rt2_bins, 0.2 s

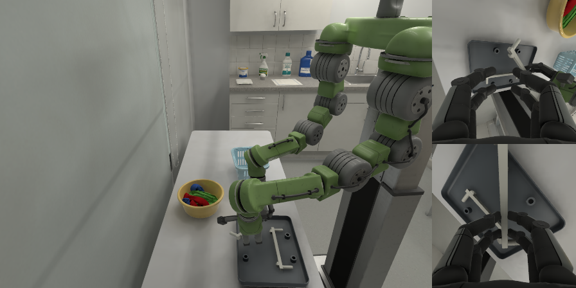R 387 74 108, -7 26 -96, 66 -71 -24, 5, tips 18 -9 145, 18 11 146, -18 11 146, -18 -10 146. L 459 222 204, -14 -41 -90, 2 -91 41, 27, tips 18 22 146, 18 -22 147, -18 -22 147, -18 22 147. Base. Camera 593 808 821, -4 -89 -45, -100 6 -2

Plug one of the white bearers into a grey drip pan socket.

0 128 123 141 177 158 76 255 128 128 128 128 128 128 128 128 128 128 128 128 123 102 114 137 152 146 198 128 128 128 128 128 128 128 128 128 128 128 128 128 128 128
